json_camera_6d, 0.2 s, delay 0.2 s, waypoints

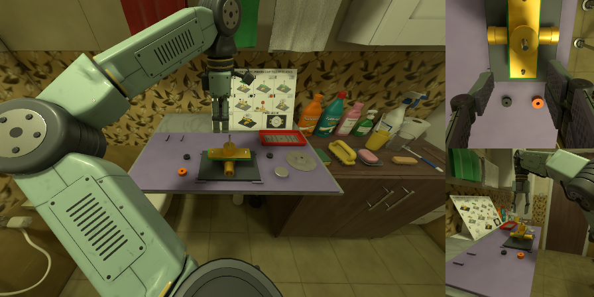R -5 -83 460, 1 76 65, -1 65 -76, 55. Base. Camera 439, 0 -76 -65
{"arm": {"position": [-0.005, -0.083, 0.460], "rotation": [1.000, 0.001, -0.012, -0.010, 0.647, -0.762], "gripper": 0.055}, "base": [0.000, 0.000, 0.000]}

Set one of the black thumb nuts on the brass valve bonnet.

{"arm": {"position": [-0.093, -0.087, 0.485], "rotation": [1.000, 0.009, -0.006, -0.011, 0.647, -0.762], "gripper": 0.055}, "base": [0.000, 0.000, 0.000]}
